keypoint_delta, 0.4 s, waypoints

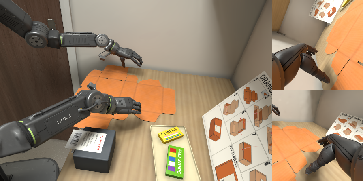R -4 515 556, 11 89 44, 94 -24 23, 81, tips 12 -11 103, 18 89 104, 3 90 105, -11 90 102, -24 88 86. L 15 522 912, 44 88 19, -86 36 35, 81, tips 13 11 103, 18 -89 104, 3 -90 105, -11 -90 102, -24 -88 86. Base. Camera 1442, 4 60 80, 100 -7 0

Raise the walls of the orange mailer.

R530504473443449548453504528t500499500i500500500m500500500r500500500l500500500 L432507476531491513494502450 B500500500
